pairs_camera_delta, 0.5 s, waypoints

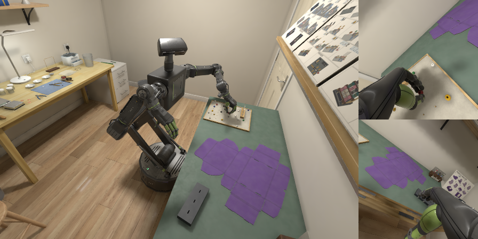R -68 55 894, -6 80 60, 89 31 -32, 96, tips 15 -12 123, 21 106 124, 4 106 125, -13 107 122, -28 104 102. L 398 -59 1394, -5 80 60, -91 -28 31, 7, tips 15 -33 124, 24 -55 125, 6 -57 125, -10 -41 58, -22 -41 52. Base. Camera 835, 6 -80 -60

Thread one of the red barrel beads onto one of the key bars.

R: position x=+1 y=-1 z=+1 rotation rx=-0.1 ry=+0.0 rz=+0.0 | L: position x=+159 y=-107 z=+67 rotation rx=+0.5 ry=-0.2 rz=+0.5 grip=-7 thumb thumb_x=+1 thumb_y=-9 thumb_z=-3 index index_x=-1 index_y=+3 index_z=-1 middle middle_x=+0 middle_y=+4 middle_z=-2 ring ring_x=+0 ring_y=+1 ring_z=+0 little little_x=+0 little_y=+0 little_z=+0 | base forward=+0 left=+0 turn_left=+0.0
